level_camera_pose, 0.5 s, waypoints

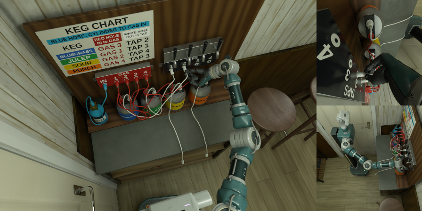R 151 936 624, -89 16 42, 2 95 -31, 0, tips 13 37 124, 24 51 126, 6 53 126, -10 40 63, -21 39 57. Base. Camera 2057, 0 91 42, 100 0 0
R538734406411516542502595469000t500500500i500500500m500500500r500500500l500500500 B500500500

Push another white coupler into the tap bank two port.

R537734407411516543502595469000t503508498i499497499m500495497r500500498l500501498
